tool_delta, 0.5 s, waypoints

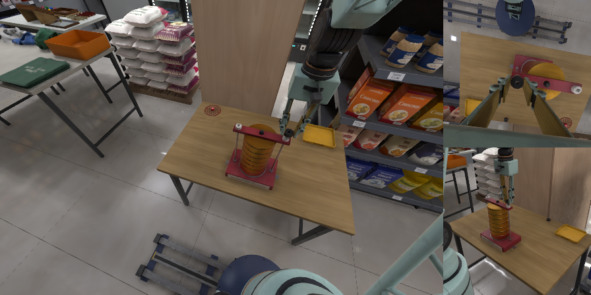R 274 479 464, 0 100 1, -96 0 29, 37. Base. Camera 854, 0 79 62, 100 0 0

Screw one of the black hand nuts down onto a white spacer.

R500500509500501500497 B500500500
